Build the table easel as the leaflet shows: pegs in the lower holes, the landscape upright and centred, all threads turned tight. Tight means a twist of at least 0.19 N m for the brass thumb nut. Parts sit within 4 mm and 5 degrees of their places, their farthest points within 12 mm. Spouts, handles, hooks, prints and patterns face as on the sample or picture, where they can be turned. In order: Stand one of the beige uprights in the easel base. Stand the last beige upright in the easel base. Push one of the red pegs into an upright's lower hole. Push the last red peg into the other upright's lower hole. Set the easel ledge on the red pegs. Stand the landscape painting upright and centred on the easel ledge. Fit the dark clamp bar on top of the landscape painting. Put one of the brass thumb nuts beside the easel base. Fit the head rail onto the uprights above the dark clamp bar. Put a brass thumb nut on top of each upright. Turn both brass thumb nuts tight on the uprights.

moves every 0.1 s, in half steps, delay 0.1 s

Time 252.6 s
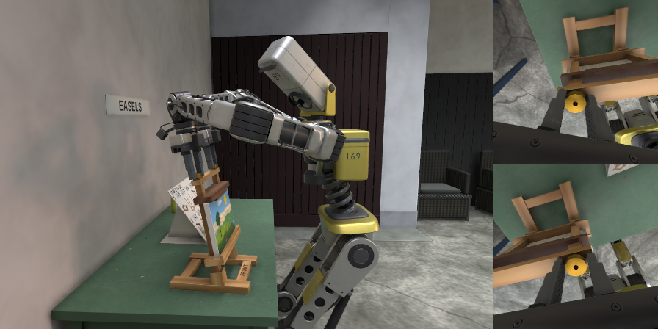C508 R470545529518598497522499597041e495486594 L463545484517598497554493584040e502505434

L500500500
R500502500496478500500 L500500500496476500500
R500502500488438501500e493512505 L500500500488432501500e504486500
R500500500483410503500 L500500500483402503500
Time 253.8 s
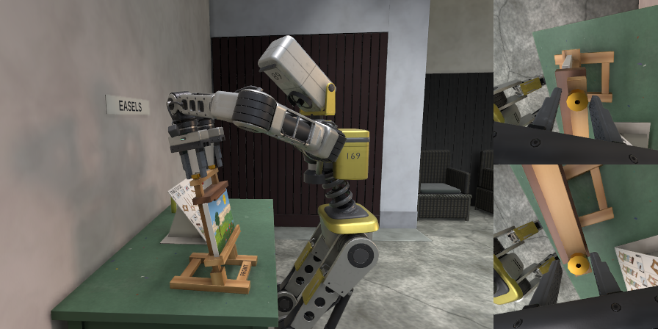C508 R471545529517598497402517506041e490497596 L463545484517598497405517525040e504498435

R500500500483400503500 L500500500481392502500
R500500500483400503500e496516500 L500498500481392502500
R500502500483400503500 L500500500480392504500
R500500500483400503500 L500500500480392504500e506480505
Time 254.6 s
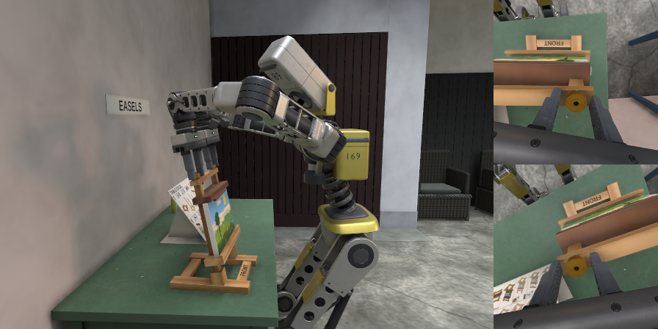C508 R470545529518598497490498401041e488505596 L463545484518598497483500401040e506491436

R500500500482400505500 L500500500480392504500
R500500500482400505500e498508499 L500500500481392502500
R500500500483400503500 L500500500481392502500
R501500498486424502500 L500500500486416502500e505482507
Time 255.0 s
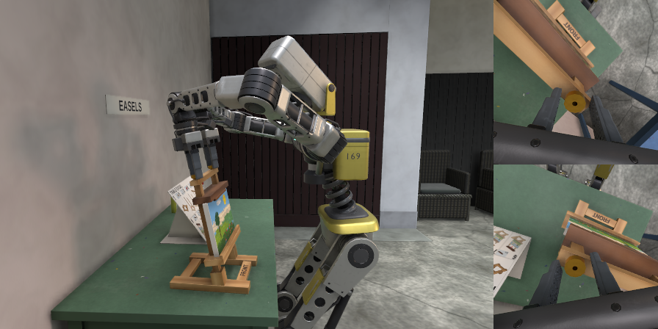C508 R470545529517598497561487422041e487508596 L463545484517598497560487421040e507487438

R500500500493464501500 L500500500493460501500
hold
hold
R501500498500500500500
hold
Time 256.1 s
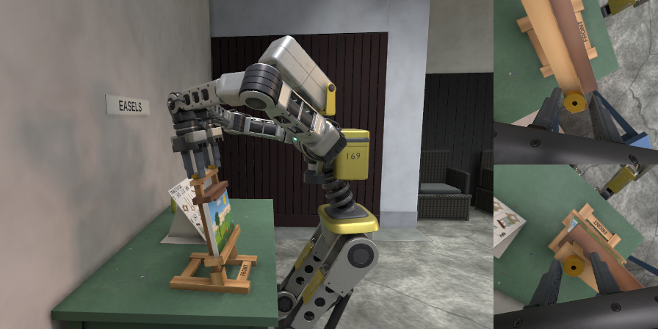C508 R470545529517598497573485433041e487508596 L463545484518598497573485434040e508485439

hold
R500500500500500500495 L500500500500500500495
R500500500500500500495
R500500500500500500495 L500500500500500500495
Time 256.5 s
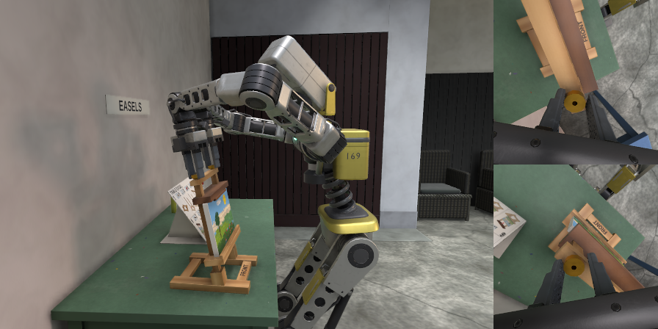C508 R470545529517598497573485433031e487508596 L463545484518598497573485434030e508485439

R500500500500500500495
R500500500500500500495 L500500500500500500495
hold
R500500500504522500495 L500500500504524500500
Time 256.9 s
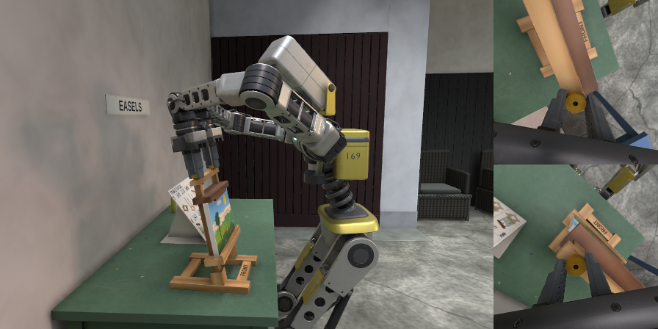C508 R470545529517598497573485433027e487508596 L463545484518598497573485434027e508485439

R500500500510562498500 L500500500512566499500
R501500498515590496500e504486502 L500500500517594497500e495518493
R501500498517598497500 L500500500519602498500
R503500499517598497500 L500500500519604498500
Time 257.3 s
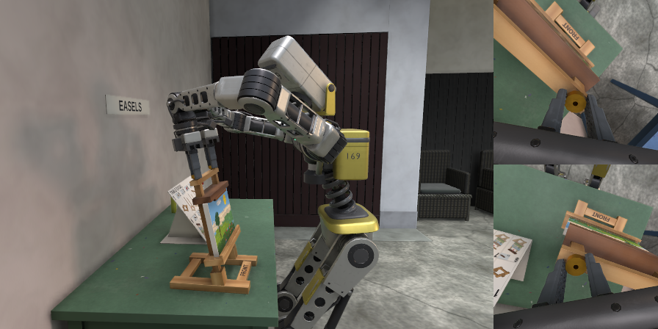C508 R470545529517598497523493403027e488506596 L463545484518598497521493402027e506489437

R500500500517598497500e503484504 L500500500519606498500e496514494
R500500500515598496500 L500500500519606498500
R500500500515600496500 L500500500519606498500
R500500500517600497500e505482503 L500500500519606498500e495516496
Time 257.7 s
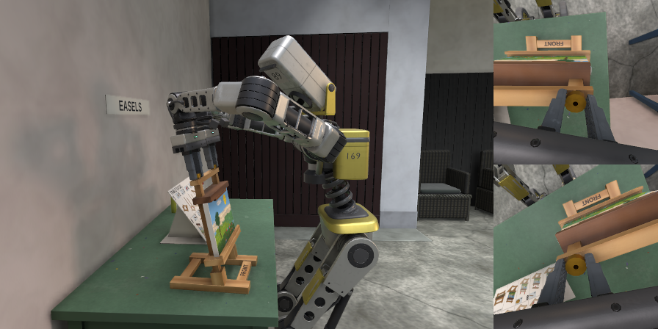C508 R471545529518598497451506413027e488503596 L463545484518598497445508417027e505494436

R498500499517598497500 L500500500519604498500
R500500500517598497500e506480501 L500500500519604498500
R500500500517598497500 L500500500519606498500
R500500500517600497500 L500500500518606500500e496510498
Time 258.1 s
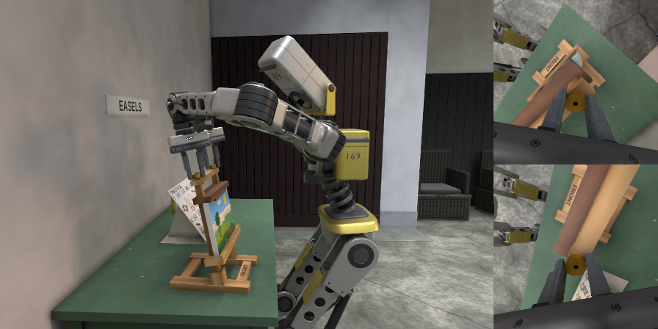C508 R471545529518598497406516470027e490499596 L463545484518598497403517483027e504497435

R500500500517600497500 L500500500518606500500
R500500500517598497500e509476500 L500500500519606498500
R500500500517598497500 L500500500519604498500
R500500500517598497500 L500500500519604498500e496510500
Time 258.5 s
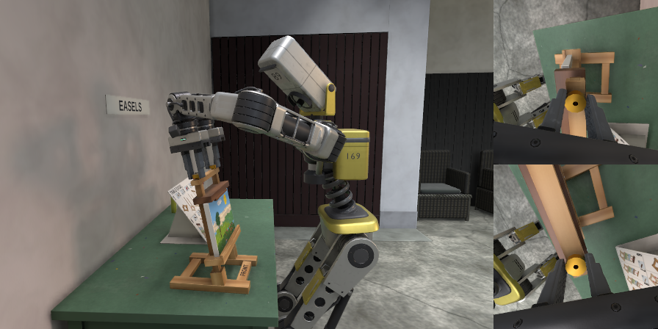C508 R470545529518598497412517544027e491494596 L463545484518598497421516559027e503500434

R500500500517598497500 L500500500519606498500
R500500500517600497500e512474494 L500500500521606499500e497510496
R500500500517600497500 L500500500521604499500
R500500500517598497500 L500500500521604499500
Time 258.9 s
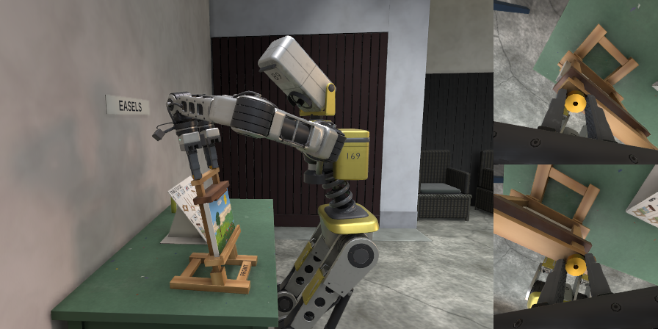C508 R470545529518598497467509594027e493489595 L463545484518598497488506599027e502503434

R500500500517598497500e512476493 L499500502519606498500e498510499
R500500500512576497513 L499500502514582498514
R500500500507536499500 L500498500507540499500
hold
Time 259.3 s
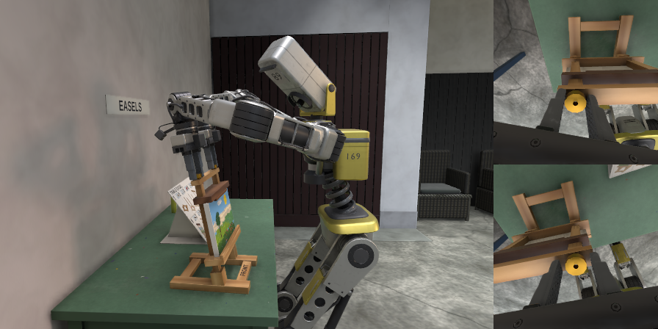C508 R470545529518598497519500598040e495486594 L463545484517598497544496590041e502504434

R500498500500502500500
R500498500496478500500 L500502500496474500500
R500500500488438503500 L500502500488434501500
R500502500483410503500e489518508 L500500500483406503500e504486500
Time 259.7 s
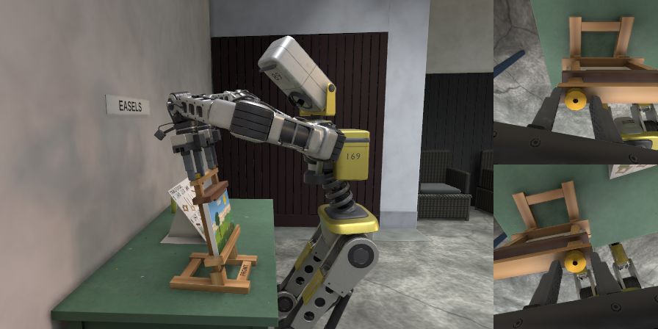C508 R470545529517598497498504600040e494488595 L463546484518598497522499598041e502504434

R500500500483402503500 L500498500480396504500
R500500500483402503500 L500498500480394504500
R500500500483402503500e491522505 L500502500481394502500e504486502
R500500500483402503500 L500500500483394503500
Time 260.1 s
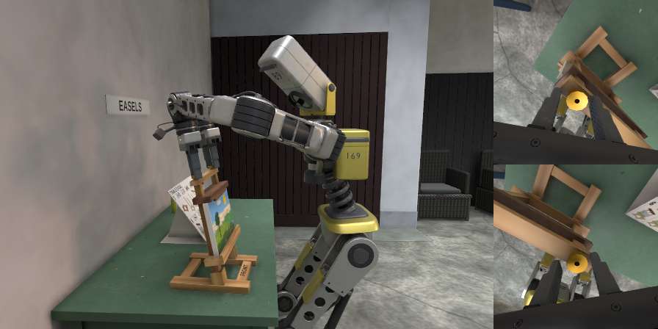C508 R470545529518598497431515571040e492492596 L463546484518598497446513583041e503501434

R500500500482400505500 L500500500482396505500
R500500500482400505500e492520503 L500500500481396502500e505484504
R500500500483402503500 L499500502481394502500
R500500500483402503500e494518499 L500498500481394502500
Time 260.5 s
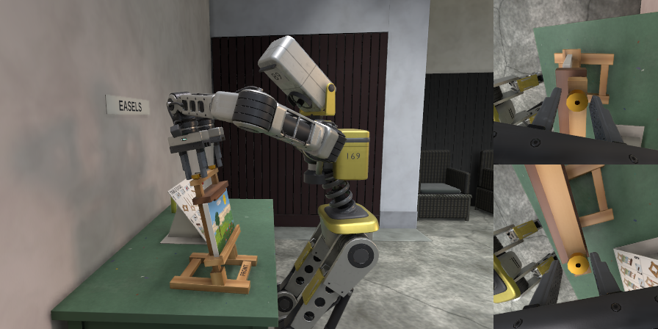C508 R471545529517598497402518503040e490497596 L463545484517598497403517518041e504498435

R500502500483402503500 L500500500481396502500
R500500500483402503500 L500500500480396504500e505482504
R500500500483402503500 L500500500480394504500
R500500500483402503500e496514500 L500500500481394502500e505482504
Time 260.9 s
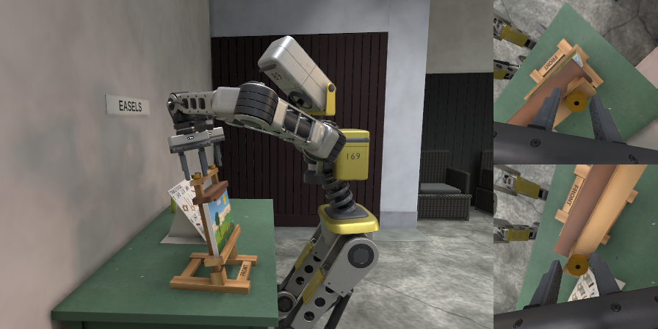C508 R470545529518598497426511434040e489502596 L463545484517598497420512441041e505495435

R500500500482400505500 L500500500481396502500
R501500498482400505500 L500500500481396502500
R500502500483402503500e496514498 L500500500481394502500e506482505
R500500500483402503500 L500500500480394504500
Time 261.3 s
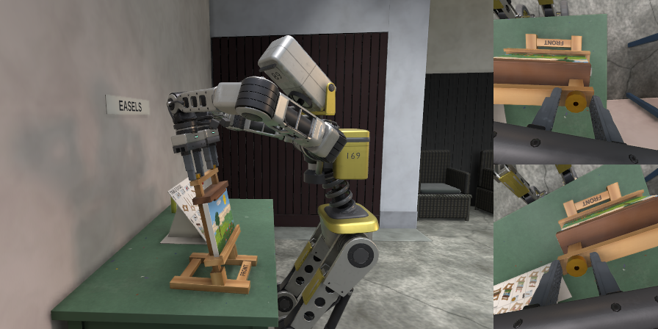C508 R470545529517598497491498400040e488505596 L463545484518598497486499401041e506491436

R500500500483402503500 L500500500480396504500e507478508
R500500500483402503500 L500500500483396503500
R500500500483402503500e498512499 L500498500483394503500
R500500500486422502500 L500500500486418502500
